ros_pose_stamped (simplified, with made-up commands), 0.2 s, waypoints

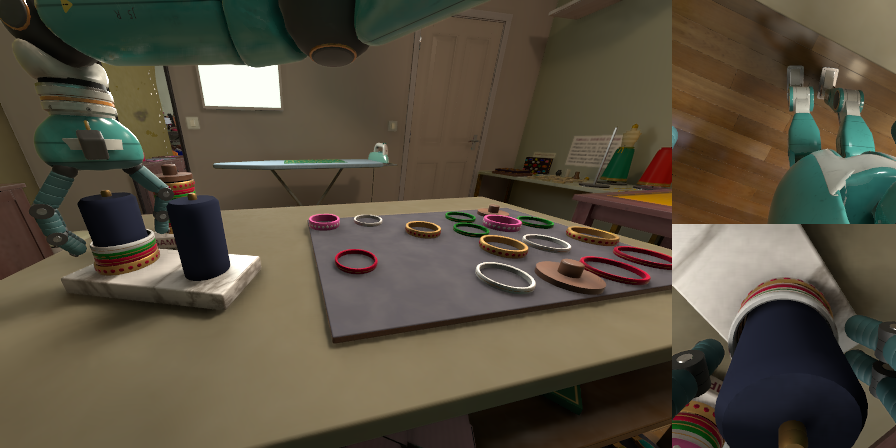R 591 34 72, 0 2 -100, -24 97 2, 72, tips 0 -45 146, 12 44 147, -12 44 147. L 328 179 304, 0 0 -100, 0 -100 0, 126, tips 0 75 145, 12 -74 147, -12 -74 147. Base. Head -34 20. Camera 180 -52 191, 78 -53 -34, -56 -83 0
right_pose: {position: {x: 0.5910, y: 0.0338, z: 0.0724}, orientation: {x: 0.123, y: -0.992, z: -0.011, w: 0.000}}
right_gripper: {position: 0.0721}
right_thumb: {thumb_x: 0.0000, thumb_y: -0.0454, thumb_z: 0.1458}
right_index: {index_x: 0.0115, index_y: 0.0438, index_z: 0.1468}
right_middle: {middle_x: -0.0115, middle_y: 0.0438, middle_z: 0.1468}
left_pose: {position: {x: 0.3276, y: 0.1792, z: 0.3039}, orientation: {x: -1.000, y: 0.000, z: 0.001, w: 0.001}}
left_gripper: {position: 0.1261}
left_thumb: {thumb_x: 0.0000, thumb_y: 0.0751, thumb_z: 0.1454}
left_index: {index_x: 0.0115, index_y: -0.0740, index_z: 0.1466}
left_middle: {middle_x: -0.0115, middle_y: -0.0740, middle_z: 0.1466}
base: {forward: 0.0000, left: 0.0000, turn_left: 0.000}
head: {pan: -0.595, tilt: 0.350}

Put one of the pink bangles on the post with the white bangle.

right_pose: {position: {x: 0.5909, y: 0.0338, z: 0.0763}, orientation: {x: 0.123, y: -0.992, z: -0.011, w: 0.000}}
right_gripper: {position: 0.0724}
right_thumb: {thumb_x: 0.0000, thumb_y: -0.0457, thumb_z: 0.1458}
right_index: {index_x: 0.0115, index_y: 0.0442, index_z: 0.1468}
right_middle: {middle_x: -0.0115, middle_y: 0.0442, middle_z: 0.1468}
head: {pan: -0.592, tilt: 0.349}
